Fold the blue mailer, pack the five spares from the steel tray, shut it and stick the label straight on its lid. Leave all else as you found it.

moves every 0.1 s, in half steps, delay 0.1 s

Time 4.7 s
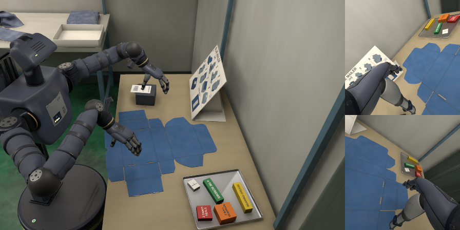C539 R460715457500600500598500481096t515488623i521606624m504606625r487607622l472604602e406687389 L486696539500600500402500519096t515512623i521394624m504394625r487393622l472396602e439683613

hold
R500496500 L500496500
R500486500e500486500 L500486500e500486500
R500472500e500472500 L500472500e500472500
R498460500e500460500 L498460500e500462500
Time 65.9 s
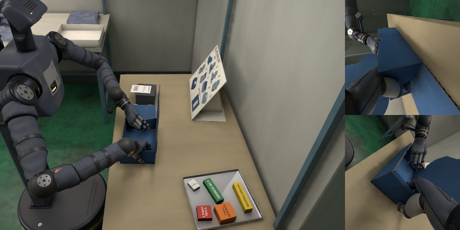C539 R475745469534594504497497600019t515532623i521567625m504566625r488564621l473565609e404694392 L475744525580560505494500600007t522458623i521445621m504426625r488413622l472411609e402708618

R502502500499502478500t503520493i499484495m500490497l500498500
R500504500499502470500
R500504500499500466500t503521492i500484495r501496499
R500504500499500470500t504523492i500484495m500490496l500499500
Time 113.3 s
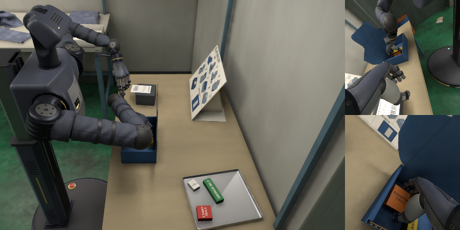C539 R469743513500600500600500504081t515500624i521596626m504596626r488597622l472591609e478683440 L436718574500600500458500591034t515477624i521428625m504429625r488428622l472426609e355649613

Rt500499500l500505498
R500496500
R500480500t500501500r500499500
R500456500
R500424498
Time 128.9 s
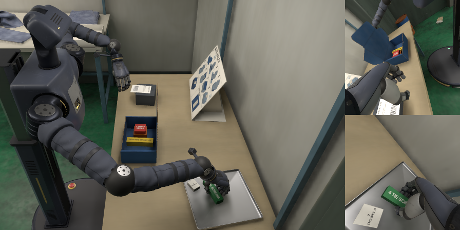C539 R554746430494600497591507541031t515521625i521568626m504568626r487568622l472570609e468674383 L436718574500600500458500591034t515477624i521428625m504429625r488428622l472426609e355648612

Rt502525493i500489496m500495498r500497499
Rt503533489i500484495m500492497r500496499
Rt502531490
R500494500i499482495m500491497r501495499l501498500
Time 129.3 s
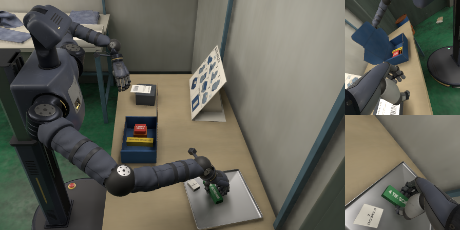C539 R554746430494600497591507541028t516524624i521567625m504567625r487567622l472566609e468674383 L436718574500600500458500591034t515477624i521428625m504429625r488428622l472426609e355648612

R500470500500498500500
R498438500500496500500t501530489e499464486
R482408501500488500500i500482494
R458396501500480502500
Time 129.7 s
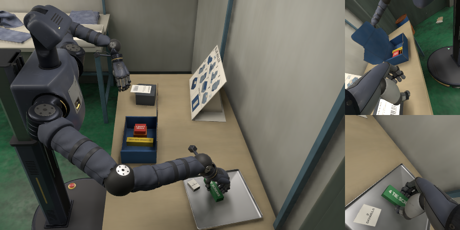C539 R554740430494600497590507542028t516524624i520568626m503567625r488566622l473564609e468671381 L436718574500600500458500591034t515477624i521428625m504429625r488428622l472426609e355649612

R422418503498472502500
R392452503498466504500
R374474502498462506500e440482436
R372480502498462504500e436484440
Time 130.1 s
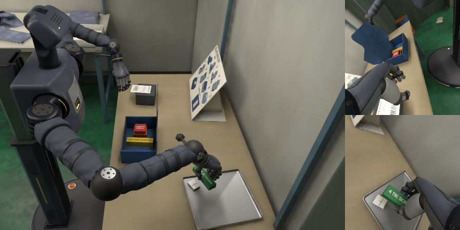C539 R535723431494600494579509561028t516524624i521568626m503567625r488566622l473564609e457663367 L436718574500600500458500591034t515477624i521428625m504429625r488428622l472426609e355649612

R370484502498464504500e435488446
R368488500500464504500e431492449
R368490498502462502500
R370492498502462502500
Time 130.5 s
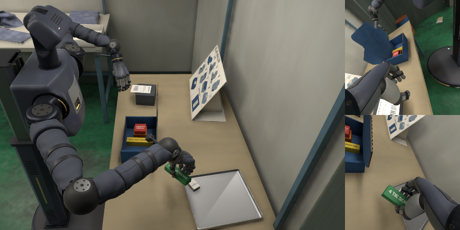C539 R508720431495599491560510580028t516524624i521568626m503567625r488566622l473564609e442661355 L436718574500600500458500591034t515477624i521428625m504429625r488428622l472426609e355648612

R370498502502462500500
R371500512504460500500t500530490m501491497r500495498
R379504536506458500500
R396506563508458501500
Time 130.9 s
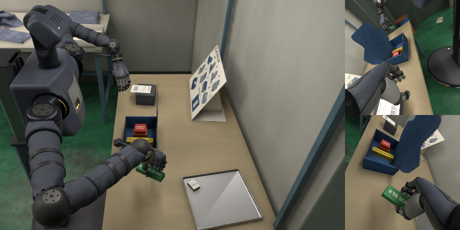C539 R484719431498600492538508592028t516524624i521567626m504567625r488566622l473564609e430660350 L436718574500600500458500591034t515477624i521428625m504429625r488428622l472426609e355648613

R428506594506462500500e555510524
R463504616504468500500e603512549
R490502628502474502500e631514577
R506500629500480502500
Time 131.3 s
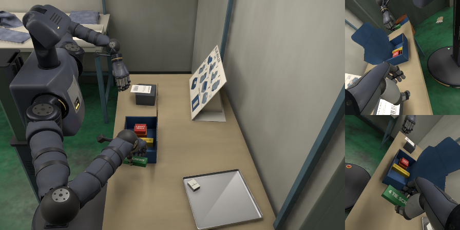C539 R468720450500600495512505599028t516524624i521567626m504567625r487566622l473564609e440662354 L436718574500600500458500591034t515477624i521428625m504429625r488428622l472426609e355648613

R514498627498484500500
R514508619498486500500t499530489
R511544581498490500500
R506580536e523540544
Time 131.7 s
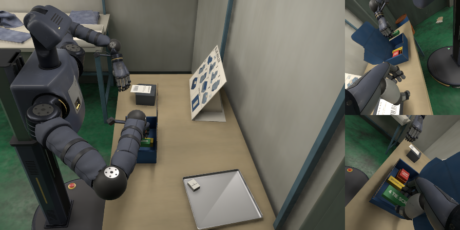C539 R470721476500600494498506600028t516524624i521567626m504567625r487566622l473564609e465666376 L436718574500600500458500591034t515477624i521428625m504429625r488428622l472426609e355649612

R501596508e501546516
R500592498e494546508
R500572496
R500548498
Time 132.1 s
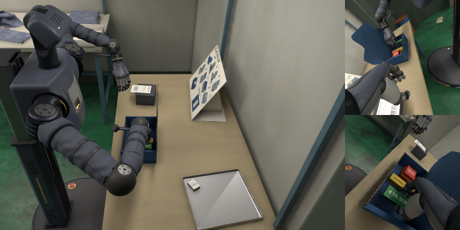C539 R471740481500600493496507600028t515524624i521567625m504567625r487566622l473564609e468675383 L436718574500600500458500591034t515477624i521428625m504429625r488428622l472426609e355648612

R500524500
hold
hold
hold
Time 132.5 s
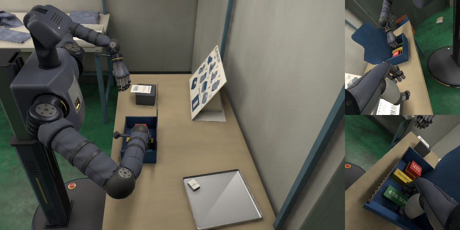C539 R471746481500600493496507600028t515524624i521567625m504567625r487566622l473564609e467679383 L436718574500600500458500591034t515477624i521428625m504429625r488428622l472426609e355648612

Rt499523493i500487496m500494498r501496499
Rt500508498i500495499m500498499r500499500
Rt500499500i500501500m500501500r500501500l500501500
Rt500498500i500502500m500502500r500502500l500503500
Rt500498500i500503500m500503500r500503500l500504500
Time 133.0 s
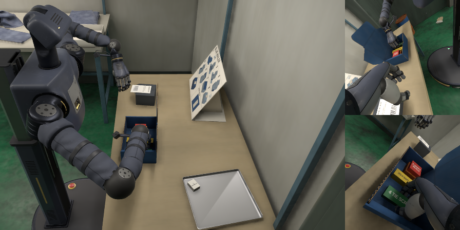C539 R471746481500600493496507600032t515522624i521568626m504568625r487567622l473564609e467679383 L436718574500600500458500591034t515477624i521428625m504429625r488428622l472426609e355648612

Rt500497500i500504500m500504500r500504500l500505500
Rt500495500i500505500m500505500r500507500l500511500
Rm500504500
Rt499497500m500504500
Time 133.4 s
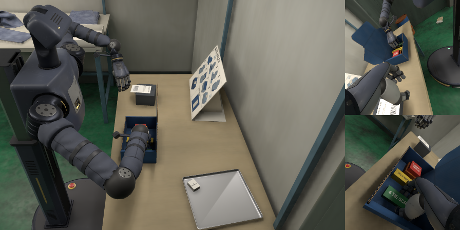C539 R471746481500600493496507600039t515519624i521573626m504573625r487574622l473574610e468679383 L436718574500600500458500591034t515477624i521428625m504429625r488428622l472426609e355648612

hold
R498496498
R498480498
R500460498t500499500
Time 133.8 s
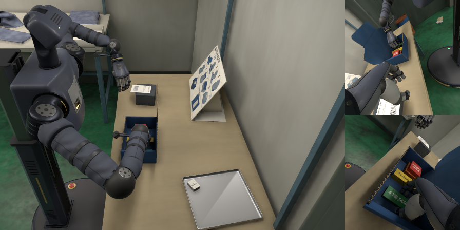C539 R471746481500600493496507600042t515518624i521575626m504576625r487576622l473577609e468679383 L436718574500600500458500591034t515477624i521428625m504429625r488428622l472426609e355648612

R500430498m500499500
R500406496t500501500
R496406476502502500500t500502500
R489422447502506500500e466450442
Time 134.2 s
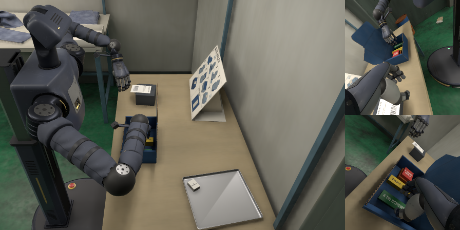C539 R471730480501600494497506600042t515517624i521575626m504575625r487576622l473577609e468672381 L436718574500600500458500591034t515477624i521428625m504429625r488428622l472426609e355648613

R486458413504512500500
R485490389506516500500
R488506379506518500500
R494508379506522500500
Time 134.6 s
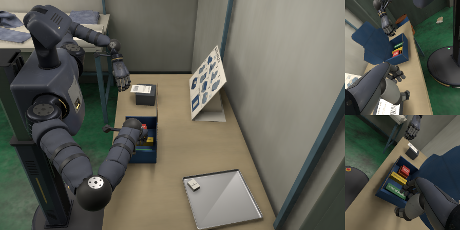C539 R468722461501600497506503600041t515519624i521575626m504575625r487576622l473577609e454665364 L436718574500600500458500591034t515477624i521428625m504429625r488428622l472426609e355648613

R514506383506528500500
R537506392504532500500
R569506418502536500500
R598506448500540502500
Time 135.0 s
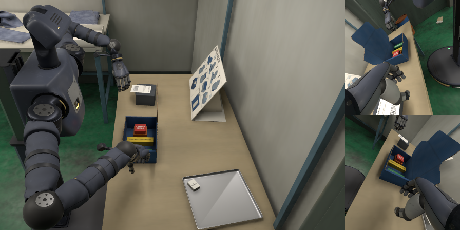C539 R473723437501600502527498596041t515519624i521575626m504575625r487576622l473577609e427662349 L436718574500600500458500591034t515477624i521428625m504429625r488428622l472426609e355648613

R616506479498540502500e549500517
R622508500498538500500
R622510510498536500500
R619512514498536500500
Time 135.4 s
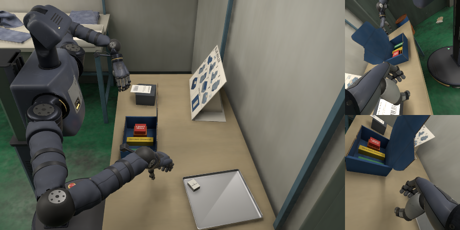C539 R497725433500600501553499585041t515519624i521575626m504575625r487576622l473577609e433662351 L436718574500600500458500591034t515477624i521428625m504429625r488428622l472426609e355648612

R619514514498536498500
R619518512498536498500
R614528507498536498500
R602540507500534498500e557516550
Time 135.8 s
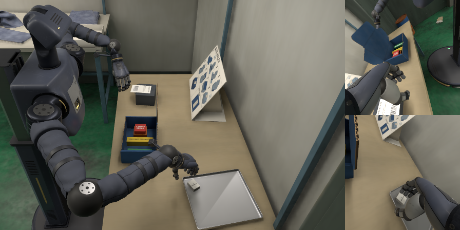C539 R525730435499600500576501565041t515519624i521575626m504575625r487576622l473577609e453667363 L436718574500600500458500591034t515477624i521428625m504429625r488428622l472426609e355648612

R566552504500522498500
R530554502500510498500
R508536503
R502512502
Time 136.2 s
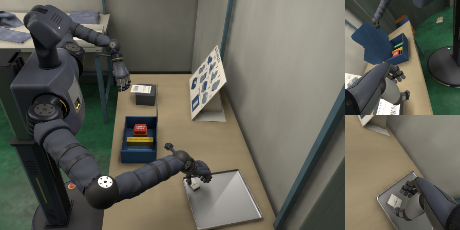C539 R534739436499600501582500557041t515519624i521575626m504575625r487576622l473577609e458670369 L436718574500600500458500591034t515477624i521428625m504429625r488428622l472426609e355648612

R500502502
hold
hold
hold
R498516500t500505500i500494500m500495500r500494500l500496500
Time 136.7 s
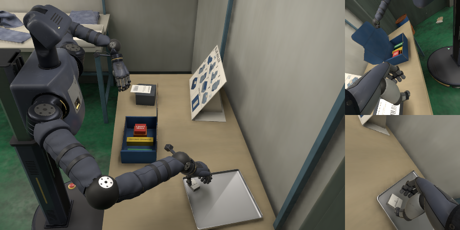C539 R535740436500600500582500557041t515519624i521575626m504575625r487576622l473577609e458671369 L436718574500600500458500591034t515477624i521428625m504429625r488428622l472426609e355648613

R498532500
R498534500t500505500i500494500m500495500r500494500l500496500
R500526498t500505500i500494500m500495500r500494500l500495500
R500516498t500499500i500499500m500495500r500494500
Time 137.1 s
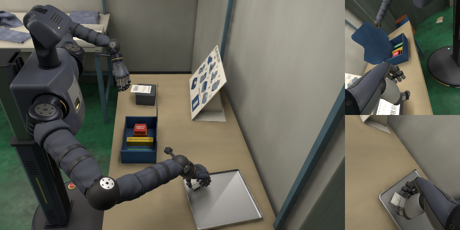C539 R534744436500600501582500557031t515523625i521569626m504570625r487570622l473573609e458673370 L436718574500600500458500591034t515477624i521428625m504429625r488428622l472426609e355648613

Rt501506499i500496499m500499500r500495500l500493500
Rt502518495i499490497m500497498
Rt503530490i499485495m500494497
Rt503532489i499483495m501492497
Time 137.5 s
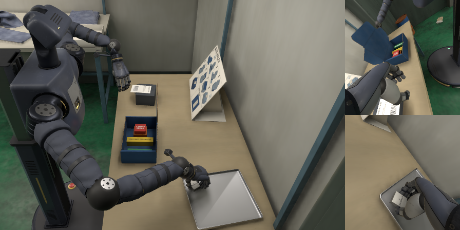C539 R535746436500600501582499557030t515523624i521567626m504568625r487563622l472566609e459674370 L436718574500600500458500591034t515477624i521428625m504429625r488428622l472426609e355648613

R500498500i500482494r500499500l500499500
R500472500
R498440498500502500500m500491497
R491408489498506502500e489456479
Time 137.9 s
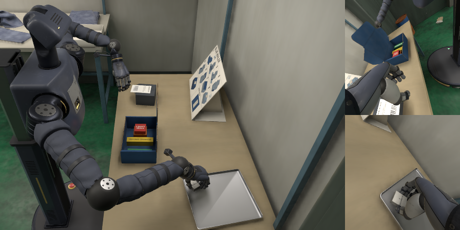C539 R534744436500600500582500557028t515525624i522568626m505569625r487562622l472564609e458673370 L436718574500600500458500591034t515477624i521428625m504429625r488428622l472426609e355648613

R477394479496508506500e482448473
R455406453493508510500e464452462
R434430434491510515500
R415448426489512521500
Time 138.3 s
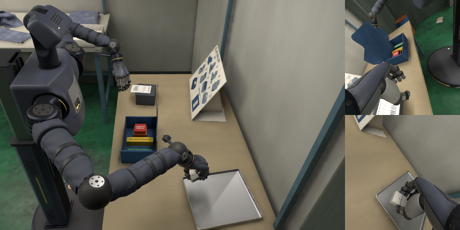C539 R527723429496600497585505552028t515525624i522568626m504569625r487562622l472564609e450662361 L436718574500600500458500591034t515477624i521428625m504429625r488428622l472426609e355649612

R404456434488512523500
R395464451488512525500
R388470473486514527500
R384480503486514529500
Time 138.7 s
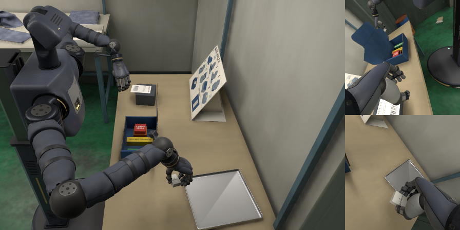C539 R509715417481598491587521544028t515525624i522568626m504569625r487562622l472564609e440659354 L436718574500600500458500591034t515477624i521428625m504429625r488428622l472426609e355649612

R386490531488514527500e492486499
R394500561490512523500
R405506582493512520500
R418514597495512516500
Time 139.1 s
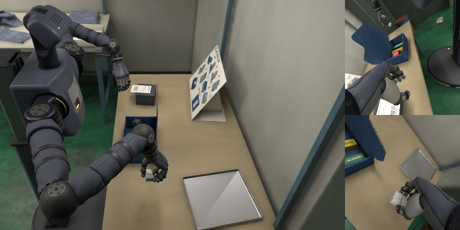C539 R485712422463592486586539533028t515525624i522568626m504569625r487562622l472564609e438656353 L436718574500600500458500591034t515477624i521428625m504429625r488428622l472426609e355648613

R431516606497512510500
R445518613500510504500e596504572
R454518617502510498500e599500586
R462518620502512494500
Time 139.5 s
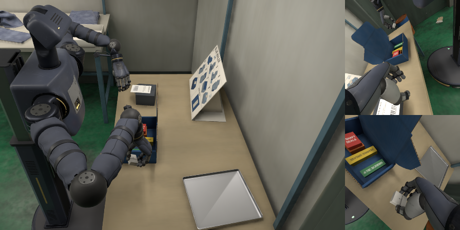C539 R469715444456589487585546524028t515525624i522568626m504569625r487562622l472564609e455657364 L436718574500600500458500591034t515477624i521428625m504429625r488428622l472426609e355648613

R472516622503514488500
R484514625505514480500
R496510624506514472500
R510506621506516462500
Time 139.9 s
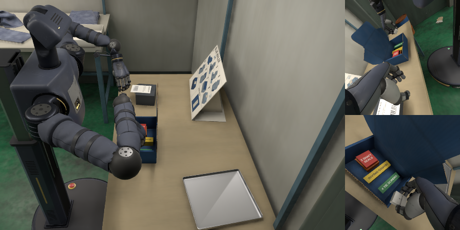C539 R463719474465594493592535516028t515525624i522568626m504569625r487562622l472564609e478660398 L436718574500600500458500591034t515477624i521428625m504429625r488428622l472426609e355648612

R521506614507518456500e536500651
R524520590507516458500t504529490i498481494m500490497
R526540564504512464500
R518566531501506478500
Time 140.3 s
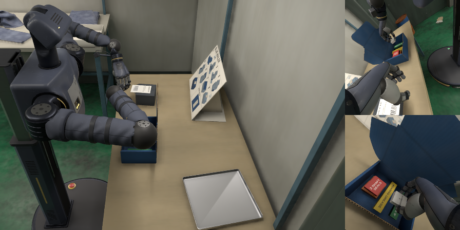C539 R468722494490600499599510507028t515525624i521568626m504569625r487562622l472564609e483661421 L436718574500600500458500591034t515477624i521428625m504429625r488428622l472426609e355648613

R507580508e497542522
R502570496e496534506
R500548496
R498524498
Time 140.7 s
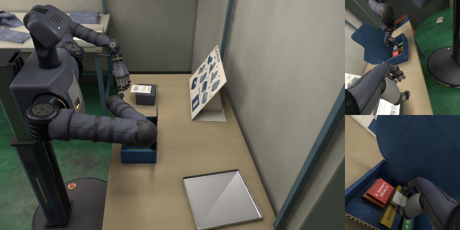C539 R471736498500600500600500504028t515525624i520568625m504568625r487562622l472564609e482669429 L436718574500600500458500591034t515477624i521428625m504429625r488428622l472426609e355648613

hold
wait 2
Rt501515496i500490497m500495498
Rt500501500i500500501m500499500
Rt500499500i500501500m500502500r500502500l500502500
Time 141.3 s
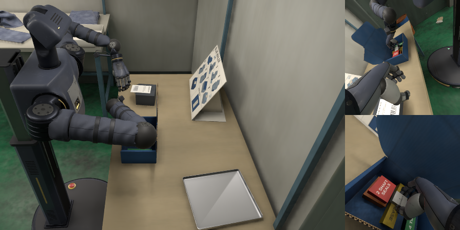C539 R470739498500600500600500504029t515525624i520568625m503569625r487562622l472564609e482671429 L436718574500600500458500591034t515477624i521428625m504429625r488428622l472426609e355648613

Rt500498500i500503500m500503500r500503500l500503500
Rt500497500i500503500m500504500r500505500l500505500
Rt500494500i500506500m500506500r500510500l500510500
Rt500496500i500504500m500503500r500510500l500510500
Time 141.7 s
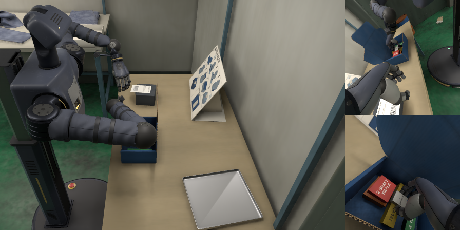C539 R470739498500600500600500504036t515521624i520572626m503573625r487566622l472569609e482671429 L436718574500600500458500591034t515477624i521428625m504429625r488428622l472426609e355648613

Ri500502499
hold
hold
R500490500t500501500
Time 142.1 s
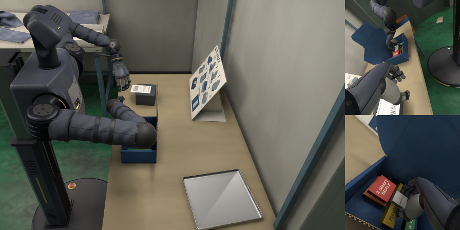C539 R470739498500600500600500504042t515518624i520575625m503575625r487575622l472577609e482671428 L436718574500600500458500591034t515477624i521428625m504429625r488428622l472426609e355648612

R500474500
R500452500
R500428500m501500500e504460496
R500420500e504454496
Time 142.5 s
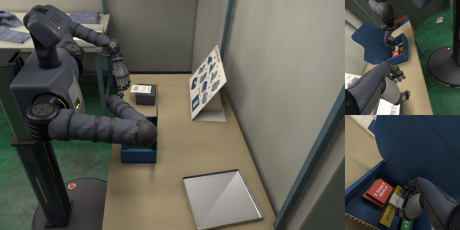C539 R471729498500600500600500504041t515519624i520575625m504575625r487575622l472577609e483666428 L436718574500600500458500591034t515477624i521428625m504429625r488428622l472426609e355648613

R500430500e502458498
R500454500500500500500e502472496
R500478500
hold
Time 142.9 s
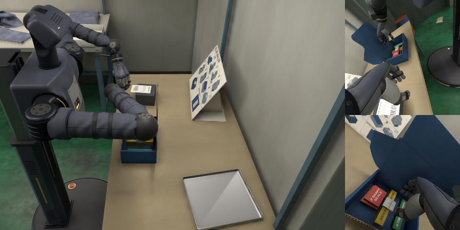C539 R470719498500600500600500504041t515519624i520575625m504575625r487575622l472577609e483660427 L436718574500600500458500591034t515477624i521428625m504429625r488428622l472426609e355649613

hold
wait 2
B499500500
B491500500
B476500500
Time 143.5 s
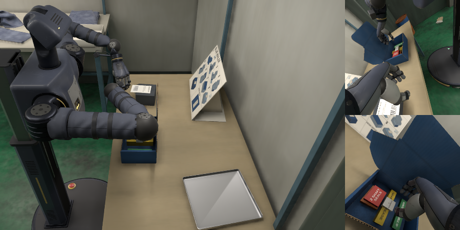C539 R470719498500600500600500504041t515519624i520575625m504575625r487575622l472577609e483659427 L436718574500600500458500591034t515477624i521428625m504429625r488428622l472426609e355649612

B461500499
B451500499
B449500499
B453500499
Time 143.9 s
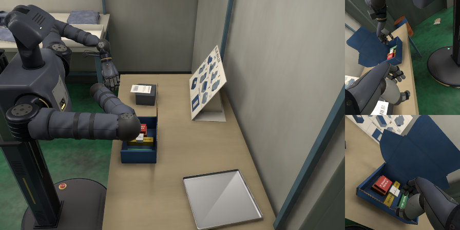C539 R453719497500600500600500504041t515519624i520575625m504575625r487575622l472577609e469659426 L418718573500600500458500591034t515477624i521428625m504429625r488428622l472426609e341649611

B465500500
B481500500
hold
hold
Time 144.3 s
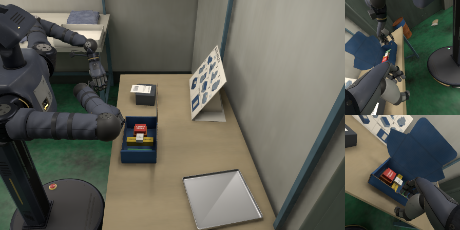C539 R440719496501600500600499504041t515519624i520575625m504575625r487575622l472577609e453659425 L406718572500600500459500591034t515477624i521428625m504429625r488428622l472426609e325649610

hold
hold
hold
hold
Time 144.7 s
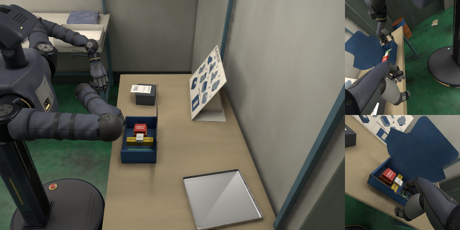C539 R441719496500600500600500504041t515519624i520575625m504575625r487575622l472577609e453659424 L407718572500600500459500591034t515477624i521428625m504429625r488428622l472426609e326649610

hold
hold
hold
R500498498m500499500r500498500 L502498498500498500500
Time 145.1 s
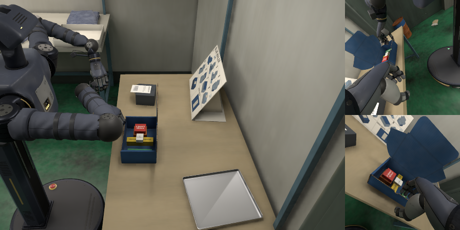C539 R441719496500600500600500504041t515519624i520575625m504575625r487575622l472577609e453659425 L407718572500600500458500591034t515477624i521428625m504429625r488428622l472426609e325649610

R509496485506500500500t500503500r500497500l500497500 L520496495496492504500
R520494469512502501500t501513498i500494499m500497499 L543492493492482507500
R531490450520502501500t500502500i501500500m500499500 L569488486485470513500
R540486436524502500500t501511498i500494500m500496500 L587484483481462517500
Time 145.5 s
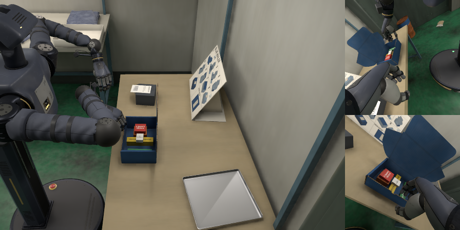C539 R444718492500600506600500503031t516526623i521572625m504573625r487572622l472575609e453659418 L413717571496600495450502587034t515477624i521428625m504429625r488428622l472426609e330650612

R545484427528504500500t499496501i500499501m500499501e463496355 L599482480477458519500
R547484423530504500500t500504500i500497500m500499500 L603482480477454519500
R547484423530504500500t499493501i500501500 L605482481477452519500
R547484423530504500500 L603480480477452519500
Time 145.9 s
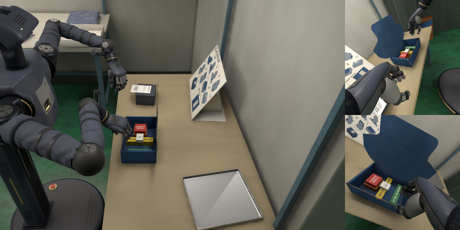C539 R454714477501596526600499501028t516528624i521570625m504571625r487572622l472574609e445659389 L434713566487596476425506566034t515477624i521428625m504429625r488428622l472426609e347655618

R547484423532504500500e401502378 L603482480477454519500
R549482423532504500500t500498500 L603482482477454519500
R557480423530504500500 L599482484475452516500
R563478424530504500500 L595480484473452512500
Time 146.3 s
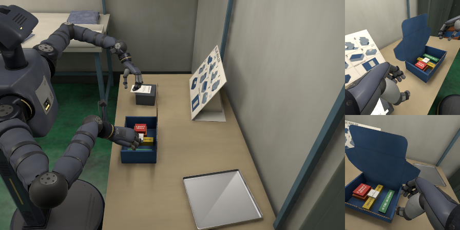C539 R464711462501588547600500498034t515522624i521571625m504571625r487572622l472574609e425660362 L456709561485588454407503535034t515477624i521428625m504429625r488428622l472426609e364660619

R571474426530504500500 L591478488473452508500e548506495
R577472429530504500500 L587478487474452504500e542500495
R580474441528502500500 L581480485474458502500
R577478459524498500500 L575486481478470501500
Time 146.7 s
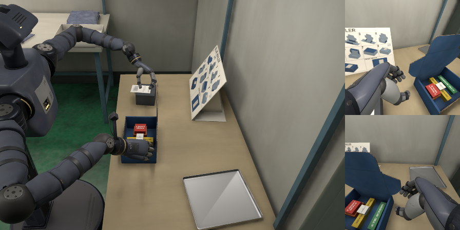C539 R479705447503576565600500495034t515522624i521571625m504571625r487572622l472574609e409659351 L475704557499575434400500501034t515477624i521428625m504429625r488428622l472426609e376662618

R567490490514490499500 L566498476486488499500
R551502519506486498500 L552506471494506500500
R529504522502490500500 L529506480
R509502509500496500500 L508502493
